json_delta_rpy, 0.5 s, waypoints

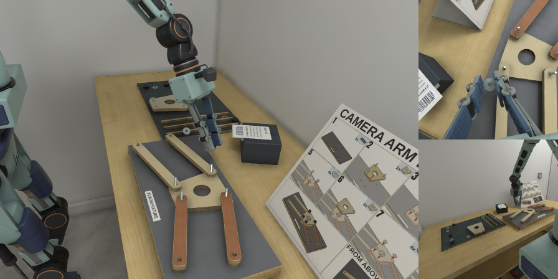R 564 -289 121, 25 -37 -90, -83 -56 0, 23. Base. Camera 302 -897 541, 33 78 -53, 93 -36 5

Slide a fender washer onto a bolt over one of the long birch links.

{"arm": {"position": {"x": -17.1, "y": -44.9, "z": -12.0}, "rotation": {"roll": -0.3, "pitch": -0.4, "yaw": -4.4}, "grip": 0.14}, "base": {"forward": 0.1, "left": 0.4, "turn_left": 0.0}}
